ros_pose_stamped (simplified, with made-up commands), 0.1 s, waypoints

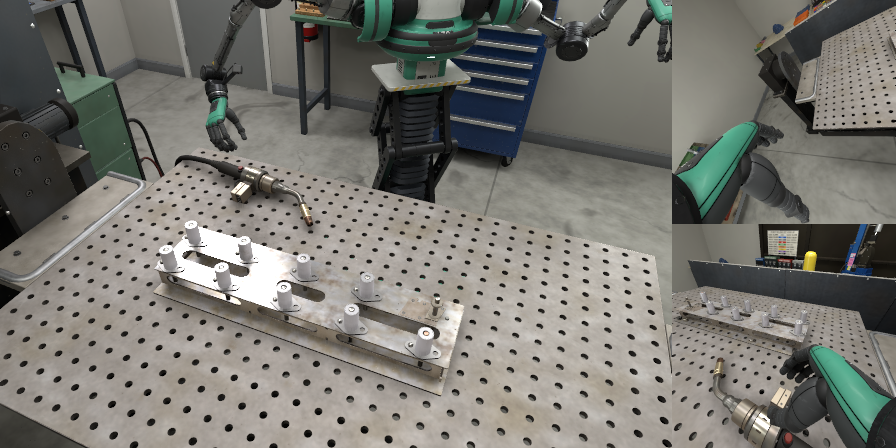R 105 -630 184, 33 45 -83, 83 -55 3, 50, tips 15 15 124, 21 79 126, 4 79 125, -12 80 122, -28 82 109. L 368 468 459, 0 0 -100, -100 0 0, 96, tips 15 12 123, 21 -106 124, 4 -106 125, -13 -107 122, -28 -104 102. Base. Camera 1398 -648 916, -74 19 -64, 24 97 0
right_pose: {position: {x: 0.1052, y: -0.6296, z: 0.1843}, orientation: {x: -0.840, y: -0.456, z: -0.266, w: 0.124}}
right_gripper: {position: 0.0497}
right_thumb: {thumb_x: 0.0150, thumb_y: 0.0145, thumb_z: 0.1241}
right_index: {index_x: 0.0206, index_y: 0.0789, index_z: 0.1255}
right_middle: {middle_x: 0.0042, middle_y: 0.0795, middle_z: 0.1250}
right_ring: {ring_x: -0.0123, ring_y: 0.0802, ring_z: 0.1216}
right_little: {little_x: -0.0276, little_y: 0.0822, little_z: 0.1094}
left_pose: {position: {x: 0.3677, y: 0.4677, z: 0.4587}, orientation: {x: 0.707, y: -0.707, z: 0.001, w: 0.000}}
left_gripper: {position: 0.0960}
left_thumb: {thumb_x: 0.0150, thumb_y: 0.0120, thumb_z: 0.1231}
left_index: {index_x: 0.0211, index_y: -0.1057, index_z: 0.1242}
left_middle: {middle_x: 0.0040, middle_y: -0.1062, middle_z: 0.1253}
left_ring: {ring_x: -0.0126, ring_y: -0.1069, ring_z: 0.1215}
left_little: {little_x: -0.0281, little_y: -0.1044, little_z: 0.1022}
base: {forward: 0.0000, left: 0.0000, turn_left: 0.000}

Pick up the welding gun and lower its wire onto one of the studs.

right_pose: {position: {x: 0.0484, y: -0.6422, z: 0.1783}, orientation: {x: -0.887, y: -0.389, z: -0.242, w: 0.064}}
right_thumb: {thumb_x: 0.0151, thumb_y: 0.0145, thumb_z: 0.1241}
right_index: {index_x: 0.0206, index_y: 0.0790, index_z: 0.1255}
right_ring: {ring_x: -0.0123, ring_y: 0.0795, ring_z: 0.1216}
right_little: {little_x: -0.0277, little_y: 0.0825, little_z: 0.1087}
left_pose: {position: {x: 0.3678, y: 0.4674, z: 0.4578}, orientation: {x: 0.707, y: -0.707, z: 0.000, w: 0.001}}
base: {forward: 0.0003, left: 0.0002, turn_left: 0.000}
